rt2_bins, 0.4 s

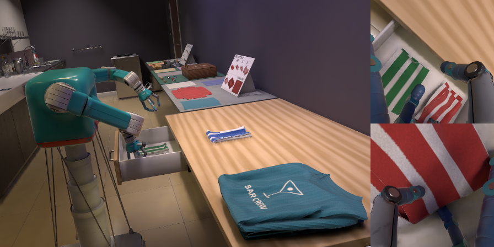R 293 91 672, 20 1 -98, -98 3 -20, 29, tips 0 -22 123, 92 0 112, 0 20 123, -94 0 110. L 429 305 907, 53 -1 -85, 85 1 53, 33, tips 0 23 123, 93 0 112, 0 -23 123, -91 0 113. Base. Camera 325 -1601 1357, 13 95 -29, 98 -17 -11

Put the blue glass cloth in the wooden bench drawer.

0 127 128 130 128 130 129 197 128 129 128 127 128 129 128 126 127 128 128 128 128 128 128 128 128 128 187 128 128 128 128 128 128 128 128 128 128 128 128 128 128 128
